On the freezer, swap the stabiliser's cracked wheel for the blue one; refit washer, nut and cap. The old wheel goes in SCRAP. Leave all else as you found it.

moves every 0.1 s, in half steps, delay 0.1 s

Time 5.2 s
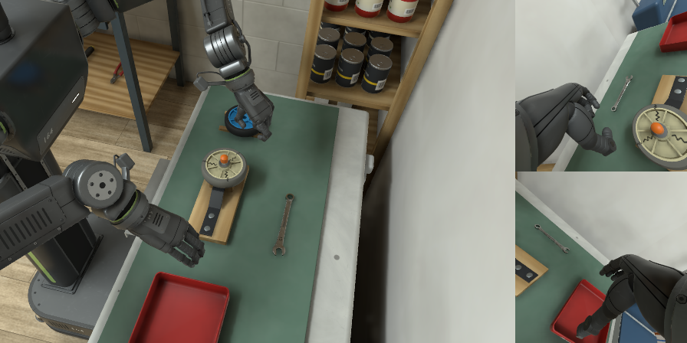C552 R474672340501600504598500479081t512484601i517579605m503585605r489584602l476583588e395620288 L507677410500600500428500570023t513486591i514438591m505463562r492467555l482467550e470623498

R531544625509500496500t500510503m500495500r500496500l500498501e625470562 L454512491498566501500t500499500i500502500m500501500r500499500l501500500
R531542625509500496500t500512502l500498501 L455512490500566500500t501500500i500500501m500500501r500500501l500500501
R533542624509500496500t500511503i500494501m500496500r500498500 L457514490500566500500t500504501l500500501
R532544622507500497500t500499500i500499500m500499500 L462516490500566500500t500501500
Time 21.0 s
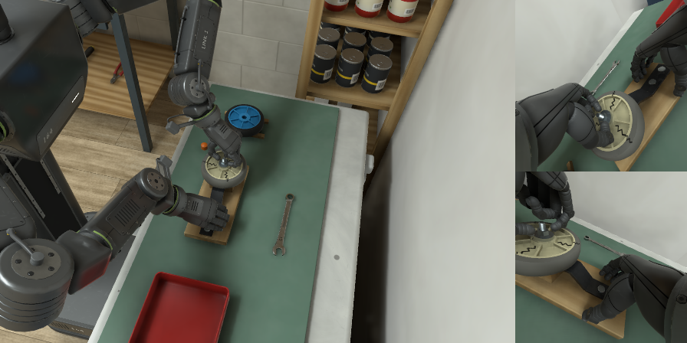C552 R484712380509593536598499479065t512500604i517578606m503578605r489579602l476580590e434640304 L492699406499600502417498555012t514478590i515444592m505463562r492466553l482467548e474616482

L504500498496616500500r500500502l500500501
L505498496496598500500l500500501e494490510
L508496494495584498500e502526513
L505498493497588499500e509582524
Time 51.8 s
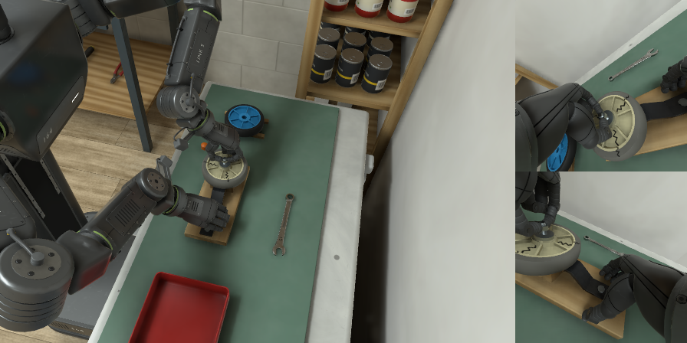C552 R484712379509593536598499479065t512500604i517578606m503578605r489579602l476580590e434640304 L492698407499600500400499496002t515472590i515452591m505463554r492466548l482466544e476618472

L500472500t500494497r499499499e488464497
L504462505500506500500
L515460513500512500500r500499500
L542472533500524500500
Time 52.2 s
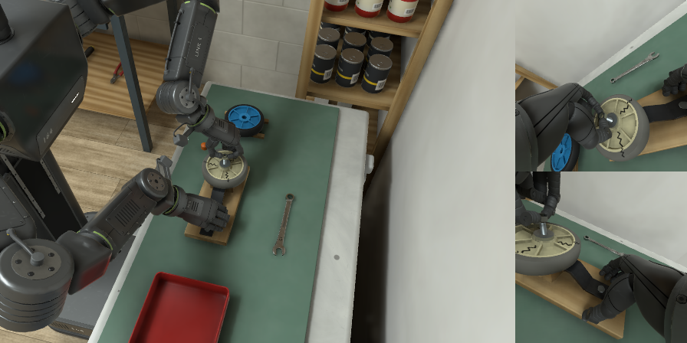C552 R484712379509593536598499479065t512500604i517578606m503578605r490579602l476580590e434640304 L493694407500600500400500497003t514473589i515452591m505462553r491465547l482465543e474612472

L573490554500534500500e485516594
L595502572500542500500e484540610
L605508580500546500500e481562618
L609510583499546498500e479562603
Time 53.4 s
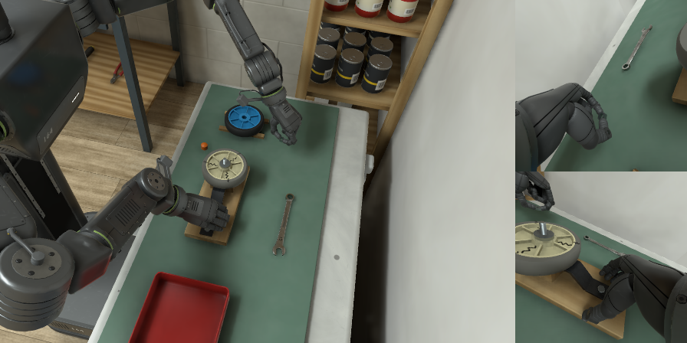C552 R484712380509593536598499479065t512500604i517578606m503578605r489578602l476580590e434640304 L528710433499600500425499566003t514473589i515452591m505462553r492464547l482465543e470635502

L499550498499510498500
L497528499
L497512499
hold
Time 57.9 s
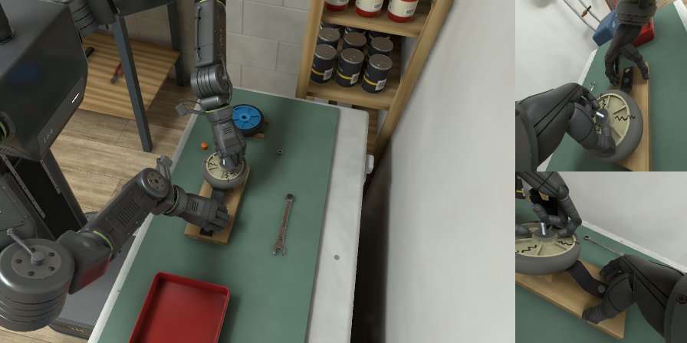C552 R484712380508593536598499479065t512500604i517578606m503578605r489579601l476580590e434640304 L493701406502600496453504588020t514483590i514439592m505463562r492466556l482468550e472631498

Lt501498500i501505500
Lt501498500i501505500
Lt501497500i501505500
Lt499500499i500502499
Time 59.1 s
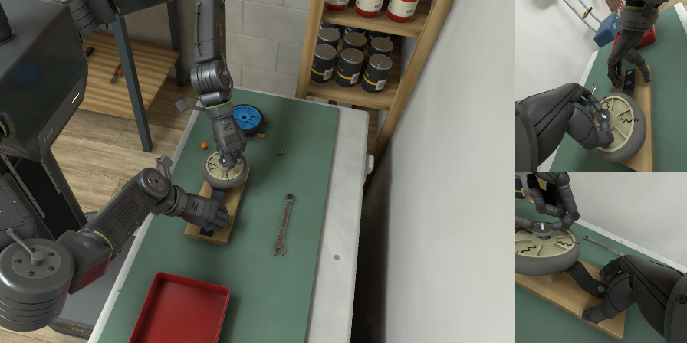C552 R484712379509593536598499479065t512500604i517578606m503578605r489578602l476580590e434640304 L493697406502600496453505588011t515478591i515446592m505463557r492466552l483467547e471629498

L504466505t500493497m500500498r499500498l500500498
L517466512
L545480534m500500498r500500498l500499499
L573496556e484498527
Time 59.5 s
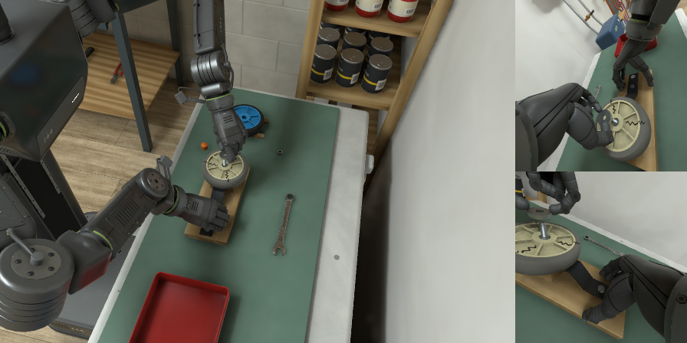C552 R484712379509593536598499479065t512500604i517578606m503578605r489579602l476580590e434640304 L494692407502600496453504588011t515478591i515446592m505463555r492466550l482467544e470626499

L595508572e483504530
L602516578m500499499r500499499l500499499
L595536574
L581560563
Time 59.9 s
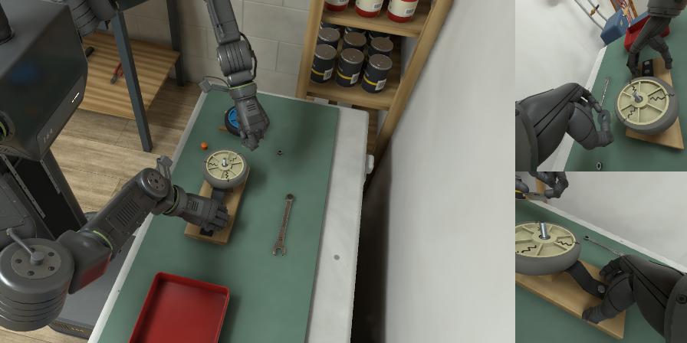C552 R484712380509593536598499479065t512500604i517578606m503578605r489579602l476580590e434640304 L508692417501600496453504588011t515478591i515446592m505463554r492466548l482466544e467626504

L553592541
L528612522r499499499e516552483
L508612507
L500596500
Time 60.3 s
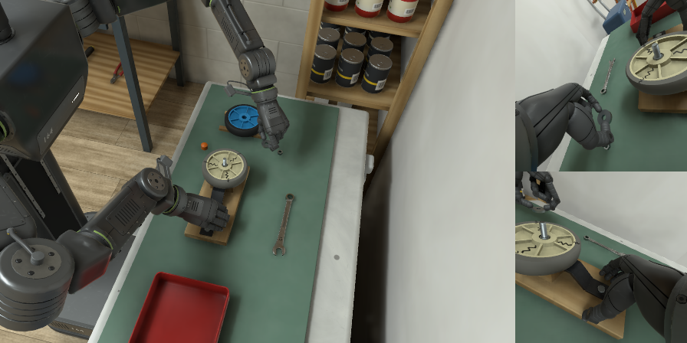C552 R484712380509593536598499479065t512500604i517578606m503578605r489579602l476580590e434640304 L519705426501600496453504588011t515478591i515446592m505462553r492465548l482465543e468635504

L497572499
L497550499
Rr498498501 L497528499
hold
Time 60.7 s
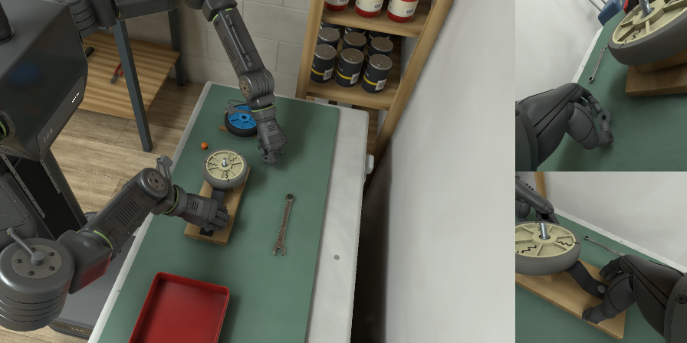C552 R484712380509593536598499479065t512500604i517578606m503578605r489579602l476580590e434640304 L519719426501600496453504588011t515478591i515446592m505462553r491465547l482465543e470641502

hold
hold
R498494501t500497500i500503500m500503500r498500502l500502499 L497504499500500500500t500495498i501507497r500499500
R498478501t500492499i500508499m500509500r498507502l500506497 Lt500498499i500502499r500499500
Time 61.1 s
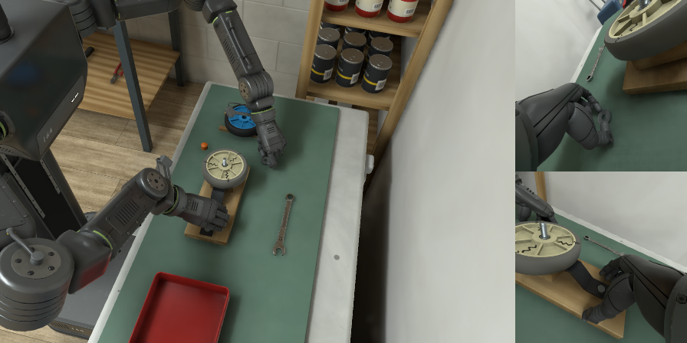C552 R484712380509593536598499479065t512500604i517578606m503578605r489579602l476580590e434640304 L519720426502600496453505588011t514478591i514446592m505462553r491465547l482465543e470642501

R498460501500496504500t500487497i500513497m500514499r498514499l500511494 Lt500501500i500499500r500501500
R498448501496492502500t500484494i500515494m500517495r500518494l500514491 Lt500502500i500499500r500501500
R500444504493484499500t499483492i500517491m500517492r502517491l500515489 Lt500503500i500498500
R501442511490476498500t497484490i500517488m500515490r502517487l499513488 L496496502t500503500i500497500
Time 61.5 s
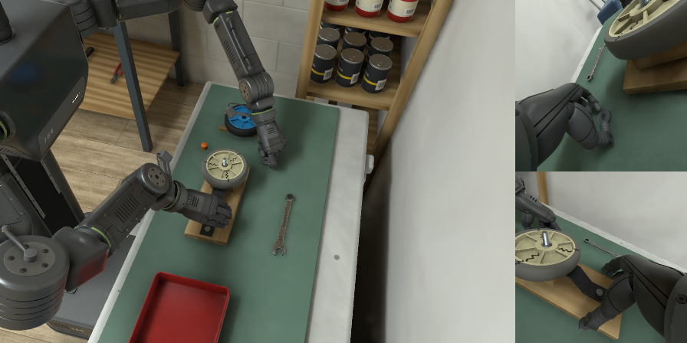C552 R484707380506593536598501481081t512488602i517591603m503592604r488593601l476589585e433636304 L519721426502600496453505588012t514478590i514445592m505462553r491465547l482465543e470642501

R503442521485466496500t500487490i500514490m501513490l498512488 L498472501t499506500i499493500m500500501r500500501l500500501
R506446531480458496500r500508493 L496444502500498500500t499506501i499492500m500501504l501502502
R512458548477454493500t502496496i500503497 L486418518503496501500t499504500m500502506r500501505l500502504e481454529
R515470564475452494500l499502498 L474406539503494501500i500498499m500501506r500501504l500501503e467450547
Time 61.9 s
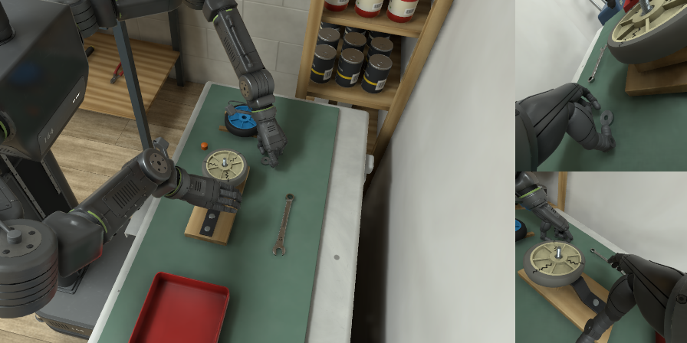C552 R484697382502596529600498498081t512470590i518609591m504609592r489609589l475604572e433626305 L519717426502600496452505588022t514484590i514438592m505462554r491465548l482466544e470640502

R518480574475450494500 L457426572504492503500m500500505e447458570
R518484580475450494500 L442454597504492503500r500500502l501500501
R518488580478452495500 L435478614504492503500m500500502l501500501
R517490576480456494500 L431488615504494503500r500500502l500500501e403526593
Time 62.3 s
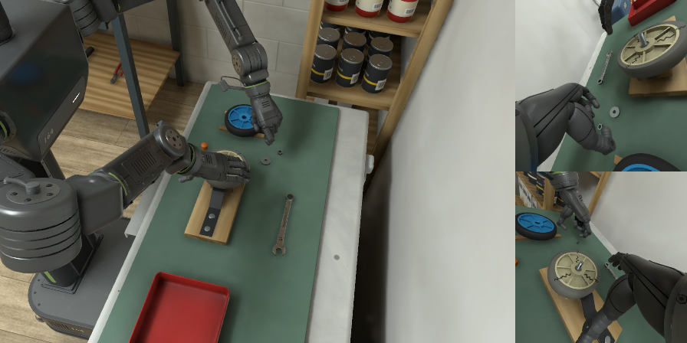C552 R487693393499599515596497527081t513469589i518610589m504610591r489611588l474605570e441617317 L513705436501600498449503586024t513486590i514436591m505463561r491466552l482467547e462633513

R515492568481460493500 L439492603504494503500r500500502l500500501
R513492558484466494500 L450494582504496503500l500500501
R509494538489476496500 L468496549504498503500l500500501
L484498521r500500501l500500501
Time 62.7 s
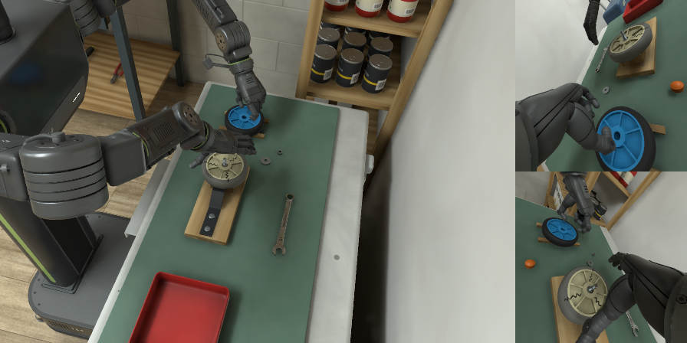C552 R490692405499600502586499550081t513469589i518610589m504610591r489611588l474605570e446612330 L504703454501600499445501584023t513486590i514436591m505464562r492466555l482467548e446637528

L494498505l501500501
hold
hold
hold
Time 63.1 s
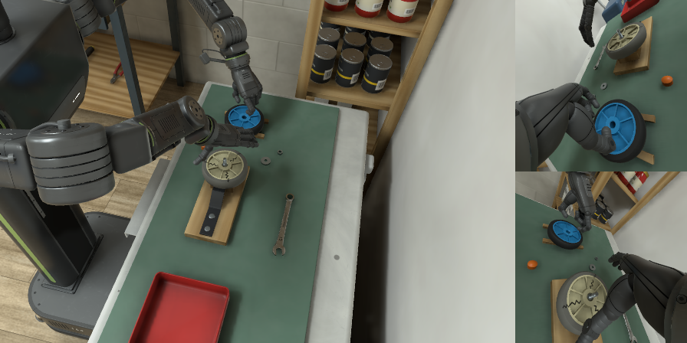C552 R491692407500600500584500555081t513469589i518610589m504610591r489611588l474605570e447611333 L502703457500600500445500584023t513486590i514436591m505464562r492466555l482467549e443637530

hold
hold
R495500498
hold
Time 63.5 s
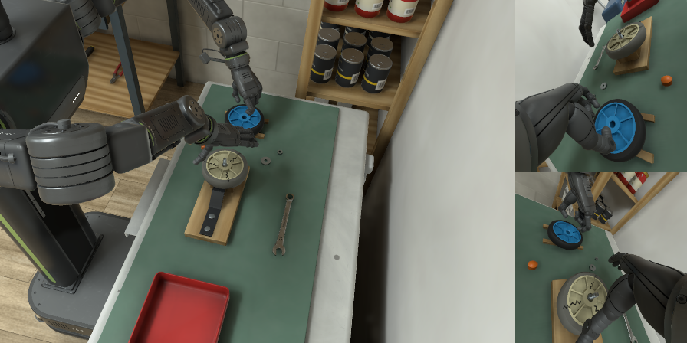C552 R491692408500600500584500555081t513469589i518610589m504610591r489611588l474605570e447611333 L502703457500600500445500584023t513486590i514436591m505464562r492466555l482467549e443637530

hold
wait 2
Lt500501501i500498501m500500501
Lt500508508i499487505m499497511r500500504l500500502
Lt500521511i501471505m498477530r499492525l500501513
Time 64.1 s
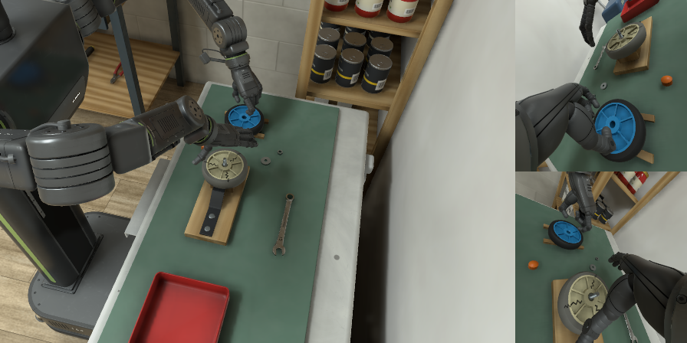C552 R491692407500600500584500555081t513469589i518610589m504610591r489611588l474605570e447611333 L502703457500600500445500584025t513486591i514435592m505464563r492466556l482467550e443637530

Lt500533505i503463499m498445532r496462541l497484534
Lt499536492i505469494m499433516r498435531l493448532
Li504482493m500452500r499437508l490430507
Li502493496m500475492l495447488
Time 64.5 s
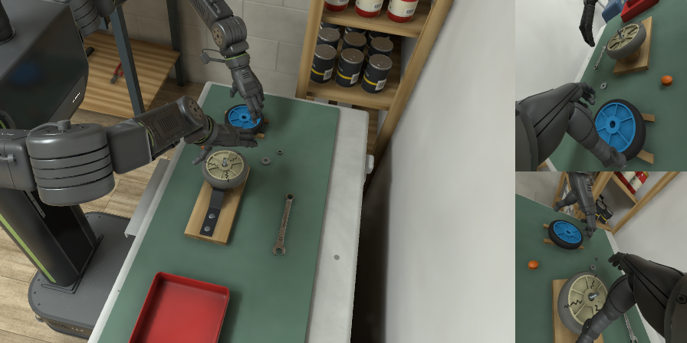C552 R491692407500600500584500555081t513469589i518610589m504610591r489611588l474605570e447611333 L502703457500600500445500584081t513518599i516397594m503415599r489432598l479451585e443637530

Lr501483492
Lt500502497r500491495l501492491
R498510496 L497510499
R499530494 L497530499r500497498
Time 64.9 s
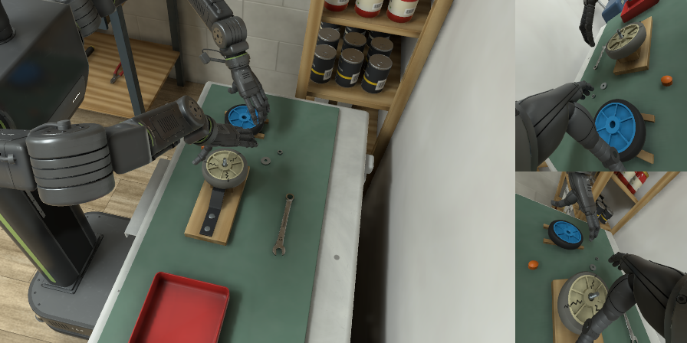C552 R491692407500600500584500555081t513469589i518610589m504610591r489611588l474605570e447611333 L502703457500600500445500584081t513531590i518390590m503390591r489391589l474396571e443637530

R501546493e514532502 L499546498
R500550496e515536504 L499550498
R498546496e513534505 L499544498
R497536499 L497536499
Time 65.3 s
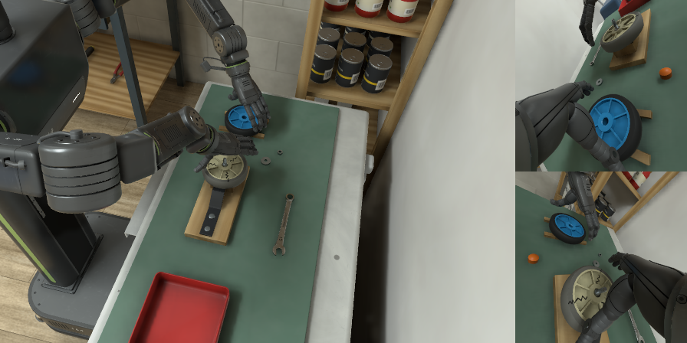C552 R491699407500600500584500555081t513469589i518610589m504610591r489611588l474605570e449615333 L502710457499600500445500584081t513531589i518390590m503390591r489389588l474395570e444639529

R497526499 L496524500
L497512499
hold
R496500497
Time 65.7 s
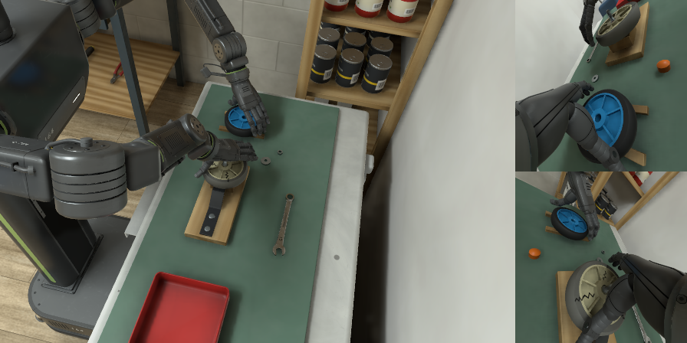C552 R492703407500600500584500555081t513469589i518610589m504610591r489611588l474605570e450619334 L502714457500600500445500584081t513531589i518390590m503390591r489389588l474395570e446640528

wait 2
L496498497
hold
Rt500505504i500495504m500495504r500495504l502496505 Lt500496505i500505504m500504504r500505504l501503504
hold
Rm500496504r500495504l502496505 Lt500496504i500505504m500505504r500505504
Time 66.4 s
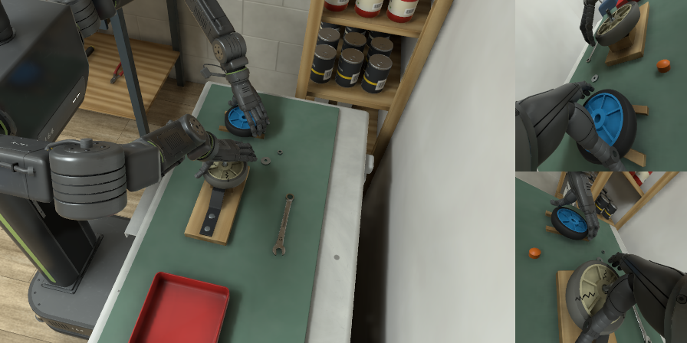C552 R491704407500600500584500555081t513471591i518607592m504608593r489609590l475603573e450619333 L502714457500600500445500584081t513529592i518393592m503392593r490391590l475396572e446640528

Rt500502502i500497503m500496504r500495504l501495505 Li500504504m500505504r500504504l501504504
Ri500497503m500495504r500495504l501495504 Lt500498501i500504503m500505504r500504504l501505505
Rt500502502i500496503m500494504r500495504l500495504 Lt500498501i500506504m500505504r500505504
Rt500503502i500495504m500494504r500495503l500496504 Lt500497502i500506504m500506504r500506504l500504503
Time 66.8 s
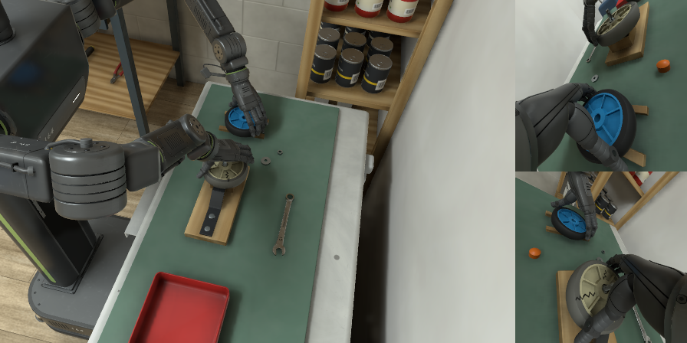C552 R491703407500600500584500555081t513474594i517603595m504602598r489602595l477596579e450619333 L502714457500600500445500584081t513526594i518398596m503398598r490397595l476401577e446640528

Rt500504503i500495504m500495504r500495503l500494505 Lt500496502i500505503m500506503r500507504l500504504
Rt500501501i500495504m499500500r500495503 Lt500499500i500499499m500506503r500506504l500504504
Rt500502501i500497501m500498500r500495503l500498501 Lt500495502i500504501m500502500r500505503l500505504
Rt500509504i500493502m500495500r500497502 Lt500488506i500508503m500503500
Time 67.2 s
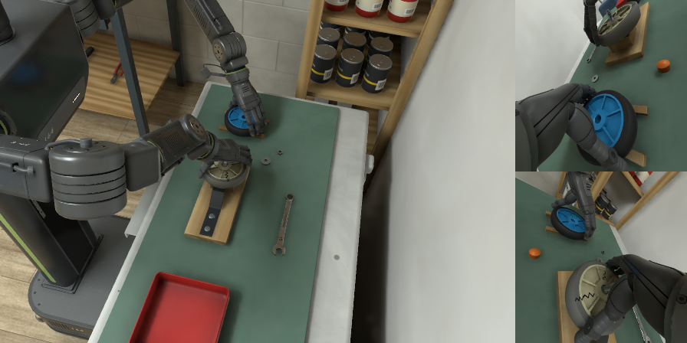C552 R491703407500600500584500555081t513476596i518600599m503600600r489597598l476590584e450619333 L502714457500600500445500584081t513524595i518401598m503402601r490404599l476406582e446640528

Rt500517507i500489504m500492502 Lt500482508i500511505m500506501r500505502
R497490499t499518507i500489504m500492502r500496501 L497494499m500507501r500506502
R497474499t498518506i499487505m500490503r501495502l500499501 L497484499t499482506i499512505m501509503l500501501
R497456499 L497474499t498483506r501506502
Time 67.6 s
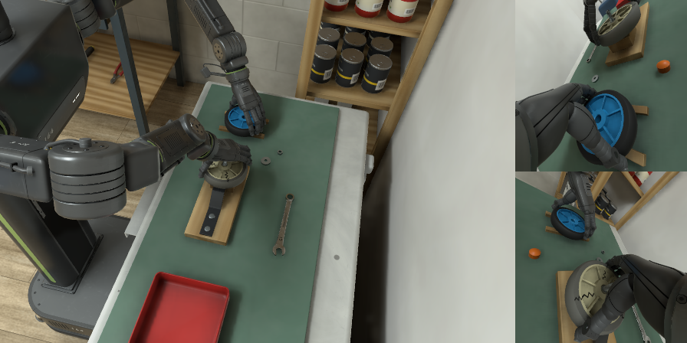C552 R491703407500600500584500555081t514480598i518599599m503599600r489596599l476591583e450619333 L502714457499600500445499584081t514521598i518403599m503402600r489404600l476409584e446640528

R497446499m501490503r501496501 L497464499
R497440499500504500500t498517505r501495502 L496460497
R496438497500506500500 L496454497
R493444477500518500500 L498450496
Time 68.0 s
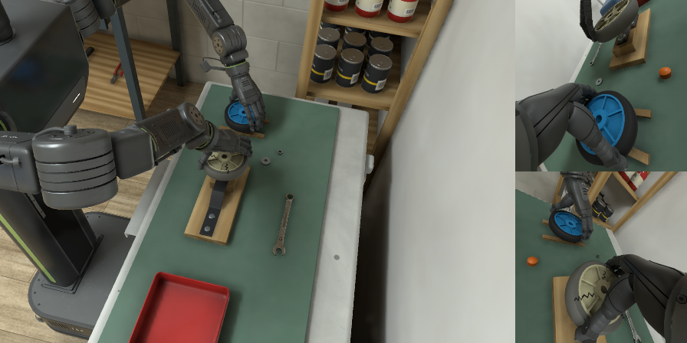C552 R491694407500600500584500554081t514480598i518598599m503599600r489596599l476590584e448613333 L502708457500600500445500584081t513521598i518403600m503402601r489405600l476410585e444639529

R487456442500536500500 L499444498
R481472405500552500500t497515505i499487505m501489503e461476446 L498442496t497483505r501506502
R478486380500558500500e454486433 L497442493
R474496368500560500500e451496426 L492446484
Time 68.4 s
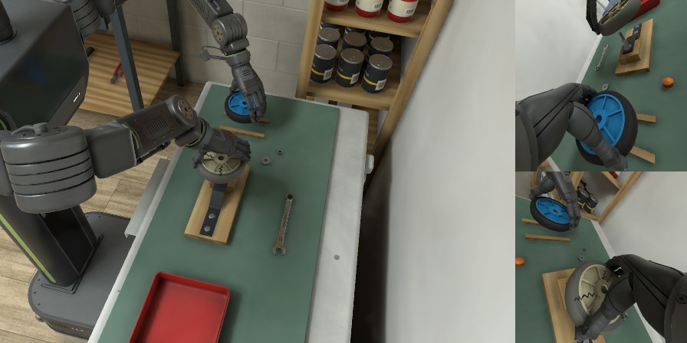C552 R490687397500600500594500535081t513480598i518598599m503599601r489596599l476590584e443607328 L502699457500600500445500584081t513521598i518403600m503402601r489405600l476410585e442638530

R475502365500560500500 L491454473
R474504364500560500500e446526415 L492460464t496485505i499512504m501509502
R474504364498560501500e441534415 L490464460
R473504362498560501500e439548414 L490468456e522478481
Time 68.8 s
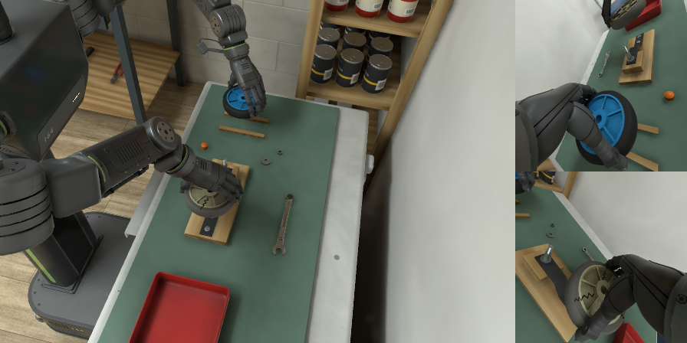C552 R486687374500600501600500501081t513480598i518598599m504598601r489596599l476590584e434608315 L501692453500600500445500584081t513521598i518403600m503402601r490405600l476410585e443636530

R473504362498560501500e434544423 L487476451
R473504362498560501500e432536433 L486484447
R473504362498560501500e431526444 L486490443499500498500
R474504364498560501500e433522452 L487492444
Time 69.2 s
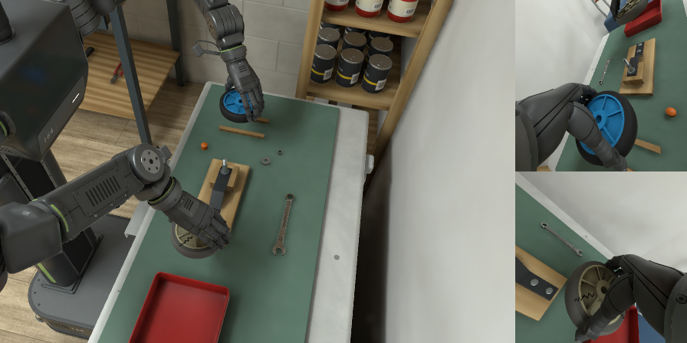C552 R482688351500600501594500467081t513480598i518598599m504598601r489596599l476590584e422615301 L499688444500600500445499584081t512521598i518403600m503402601r490405600l476410585e447632527

R474504364498560501500t497514505r500494502 L487494446
R474510368498562501500 L488496452
R475520374498564501500e455518475 L489496459t497486505r501507502
R479538401497560499500e484514490 L490496465
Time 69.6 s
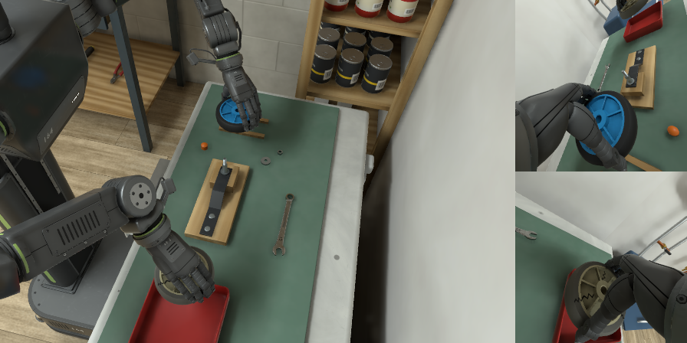C552 R478689331500600501580501440081t512479598i518598599m504598601r489596599l476590584e410619293 L498688436500600500445500584081t512521598i518403600m503402601r490405600l476410585e453630522

R487556440497552499500 L491496467
R494556474497536499500 L492496475
R497540493498520501500 L495498485
Rt499515504r501495501
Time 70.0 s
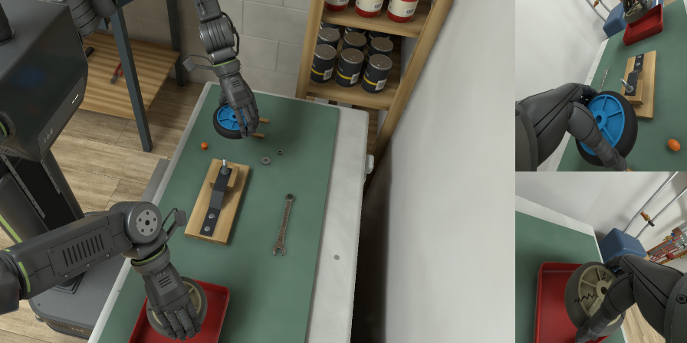C552 R476697319500600500557500418081t512479598i518597599m504598601r489595600l476590584e410622292 L496687430500600500445500584081t512522598i518404600m503403601r490405600l476410585e456629518

hold
hold
Lt498486505m502508502
Rt497512504i498486505m502488503r501496502
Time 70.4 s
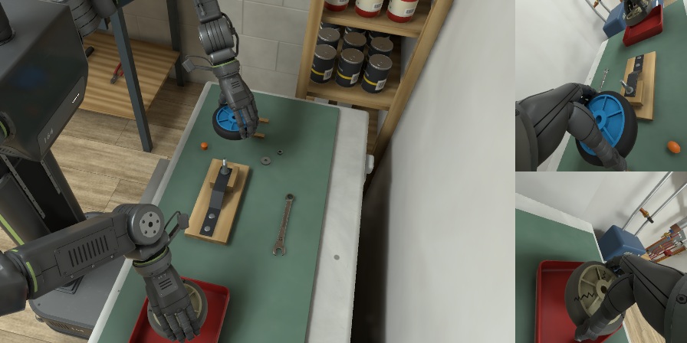C552 R476699318500600500554500416081t514481598i518598599m503599601r489596599l476590584e412622292 L496687429500600500445500584081t512522598i518404600m503403601r490405600l476410585e457628518

hold
hold
R501498502t496512504r501494502 L497498504
hold
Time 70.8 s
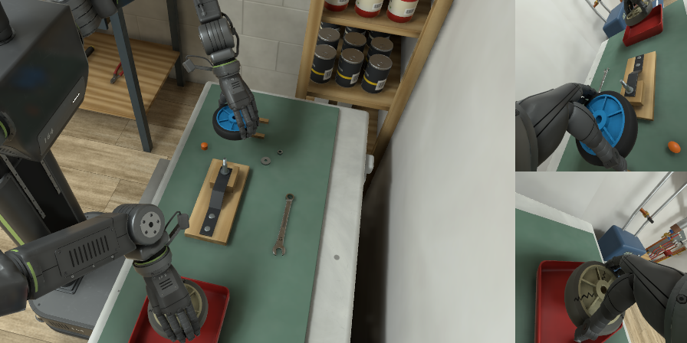C552 R476699318500600500554500416081t514480598i518598599m504598601r489596599l476590584e412622292 L496687429500600500445500584081t512522598i518404600m504403601r490405600l476410585e457628518

Li498511504m501508502
Lt499487505
hold
hold
R496508500499502498500 L492498469501500502500
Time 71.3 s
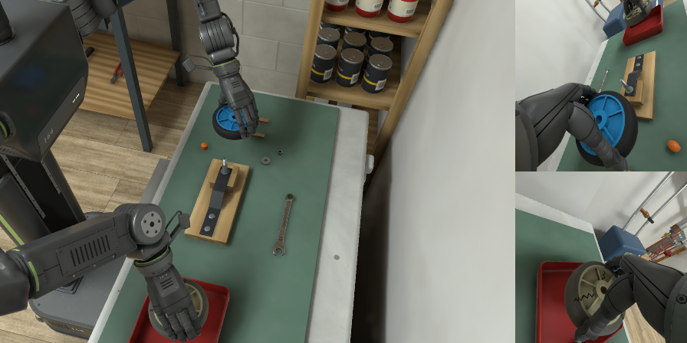C552 R476699319500600500555500416081t513479598i518598599m504598601r490596599l476590584e412622292 L496687430500600500445500584081t513522598i518404600m503403602r490406600l476410585e456629518

R496520500 L485498436499500503500e543484451
R495530498499502498500 L479498401498500505500e560476422
R496534497499502498500 L475500383496500506500t497487504
R496536497499502498500 L475506392
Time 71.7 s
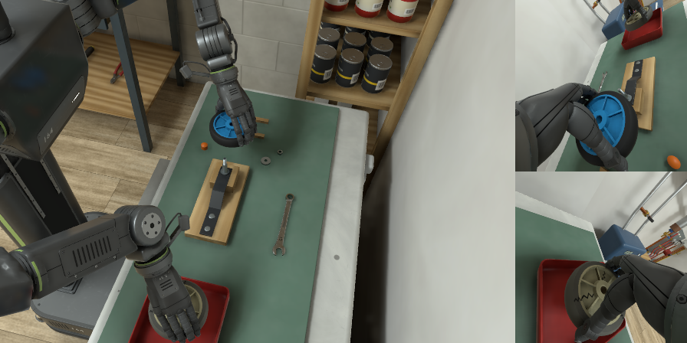C552 R476702319501600499554499416081t513479598i518598599m504598601r490596599l476590584e413623293 L494687421499600500445500584081t513522598i518404600m503403602r490406600l476410585e462626511

R497534499 L479514415497500504500
R498532501 L485526450
R497530504 L491536478t496489504i498512504m501509502r501508503
R497526504 L496542495
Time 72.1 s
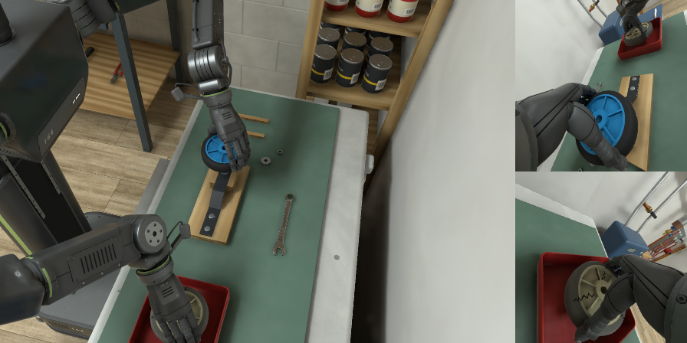C552 R476708318501600499553499415081t513479598i518598599m504598601r490596599l476590584e415626293 L491689405496600499445499584081t514521598i518403600m503403602r490405600l476410585e470626498

R497524504 L498544501
R498520501 L499542503
R498518501 L498538501t496488504r501509503
R498516501 L496536502e505518493
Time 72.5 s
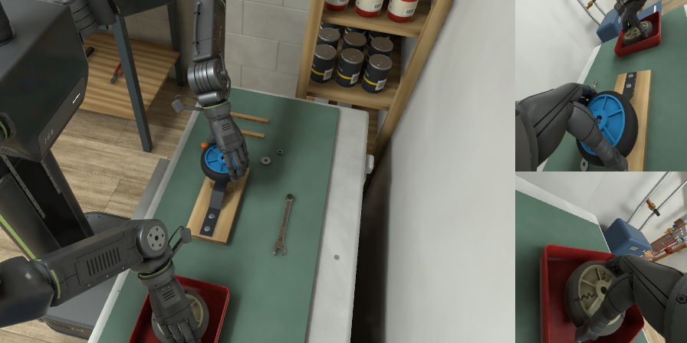C552 R476713318501600499553499415081t513479598i518598599m504598601r490596599l476590584e417629293 L491697405496600498445499584081t513522598i518404600m503403602r490406600l476410585e472630497

R498514501 L496532502e505514496
L496520502
L496510502
hold
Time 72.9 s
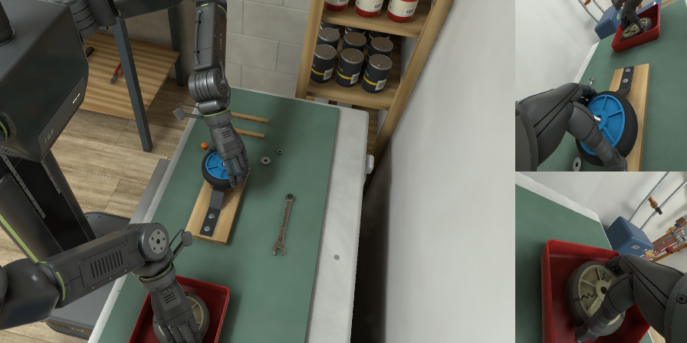C552 R476715318501600499553499415081t513479598i518598599m504598601r490596599l476590584e418630294 L491703405496600498445499584081t513522598i518404600m503403602r489406601l476410585e473633496

hold
Rt498509504i499490504m501491503r501496502 Lt501491504i499509503m501506501r501508502
Rt499503501i500497501m500497501r500499501 Lt499497501i500503501m500502500r500503501
Rt500500499i500501500m500501500r500501500 Lt500501500i500499500m500499500r500499500
Rt500500499i500502499m500502499r500501499l500502499 Lt499501499i500499499m500499499r500499499l500499499
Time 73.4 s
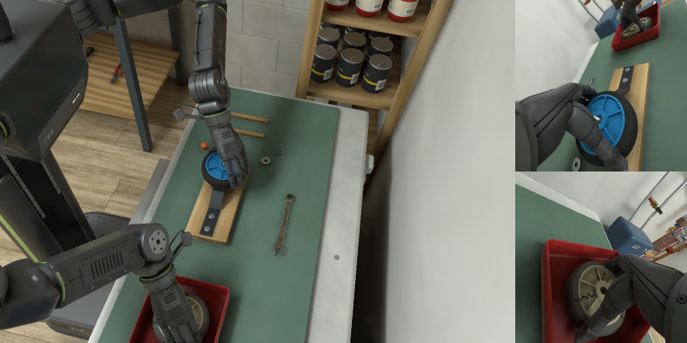C552 R476715318501600499553499415081t513478598i518598599m504598602r490596600l476590584e418630294 L491703405496600498445499584081t514522598i518403600m503403601r489405600l476410585e473633496

Rt498498499i500501499m500501499r500502498l500503498 Lt499502498i500499499m500499499r500499499l500498498
Rt499497498i500501498m500502498r500502498l500503498 Lt500502498i500498498m500498498r500498499l500496497
Rt499495496i499505496m500506495r500505496l500505496 Lt500504496i500495496m501494495r501493495l500494496
Rt499492492i499509493m500509492r500511491l498512489 Lt500507493i500491493m501490492r501487490l499487489
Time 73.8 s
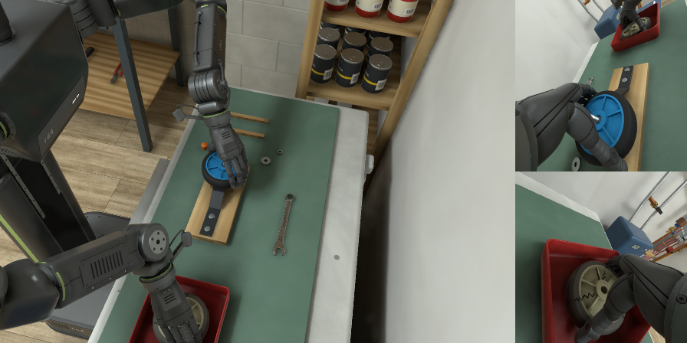C552 R476716318501600499553499415081t513477597i518601597m504601600r489599598l476592583e418630294 L491703405496600498445499584081t512524596i518401598m503400600r489403599l476410584e473633496

Rt500495495i500506495m500507494r500509493 Lt500505495
Rm500503496r500506495 Lt500502498m500496497r500494495l499493493
R498496501m500500499 L498496501l499496495
R498478501 L498480501l499498497
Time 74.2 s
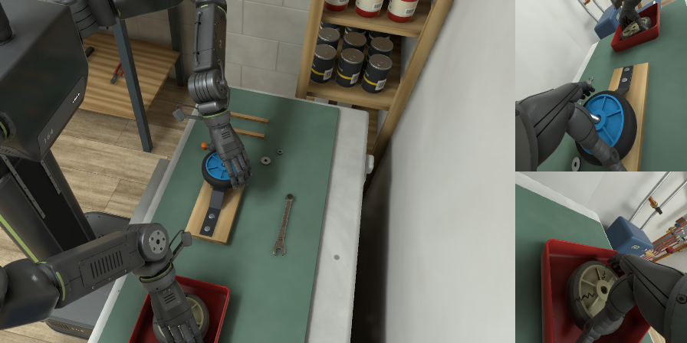C552 R476715318501600499553499415081t513470590i518608591m504609593r489609590l475603573e418630294 L491703405496600498445499584081t513531590i518392591m503391593r490391590l475398574e473634496

R498456501e488476497 L498462501t500499500
R498434501e480466496 L498450501
R496422502 L498444501
R496426502 L498446501
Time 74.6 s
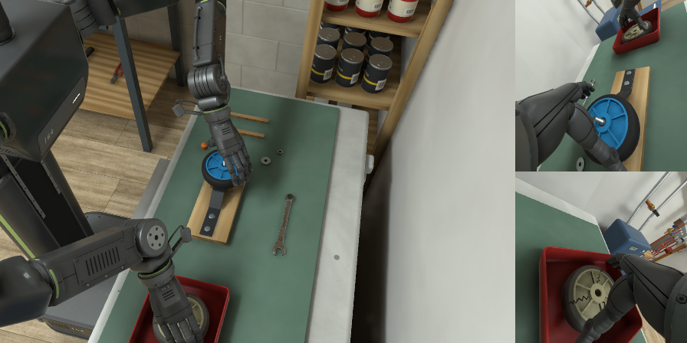C552 R476710318501600499553498415081t513470590i518608591m504609592r489609589l474603573e416627293 L491698405496600498445499584081t513530590i518392591m503391593r490390590l475398573e472631497

R498438501 L498450501
R498460501 L498464501
hold
hold
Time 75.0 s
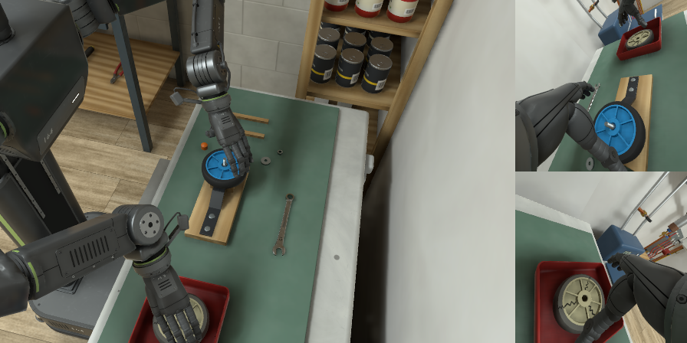C552 R476699318502600499553499415081t513470590i518608591m504609592r489609589l474603573e412623292 L491690405496600498445499584081t513530590i518392591m503391593r490390590l475398573e471626497

hold
hold
Lt500500501i499501501m500501500
R498498501 Lt500496504i498505505m500513504r500508504l500499499
Lt501490508i497512509m500549500r499539508l501516512
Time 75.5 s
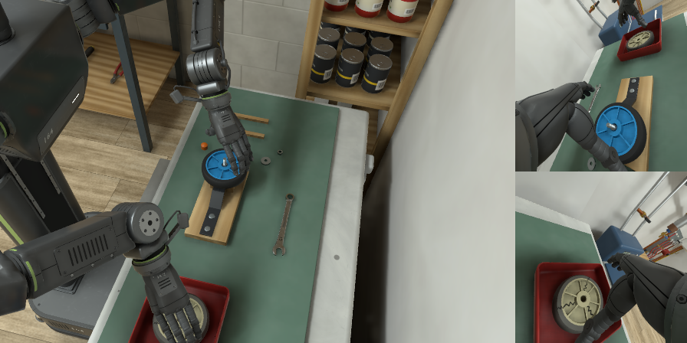C552 R476698318501600499553499415081t513470590i518608591m504609592r489609589l474603573e412622292 L491689405496600498445499584081t513529591i517392592m503392593r490391590l475397573e471626498

Lt501485510i496516510m501562483r501568488l504548513
Lt500485509i497514508m502552466r502562468l507566489
Lr503534460l506550466
Lt500495502l503521466
